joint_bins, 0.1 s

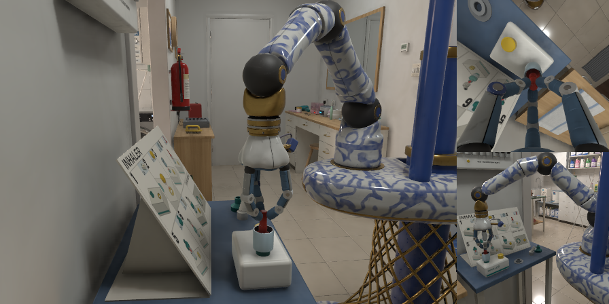R joints -47 41 13 79 -9 61 -48, 365 452 149, -1 0 -100, -35 94 1, 10, tips 0 -12 146, 12 7 146, -11 6 146. Torso joints 539. Base. Camera 380 1028 390, 9 -97 -21, -100 -9 0

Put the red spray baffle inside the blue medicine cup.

128 129 128 129 128 126 128 0 128 128 128 128 128 128 128 128 128 128 128 128 128
